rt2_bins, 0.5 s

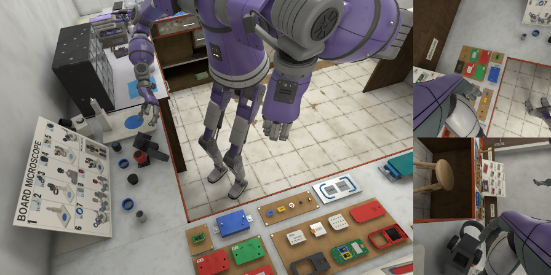R 359 -141 871, 76 19 -62, -11 98 17, 64, tips 15 7 124, 24 86 125, 6 86 125, -10 40 66. L 297 411 1220, -60 -23 -77, -72 -27 64, 96, tips 15 12 123, 21 -106 124, 4 -106 125, -13 -107 122. Base. Camera 659 579 1584, -43 -48 -77, -68 73 -8

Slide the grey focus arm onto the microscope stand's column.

0 139 135 102 132 128 129 121 127 136 129 128 124 128 128 124 128 128 128 128 128 128 128 128 128 128 0 128 128 128 128 128 128 128 128 128 128 128 128 128 128 128
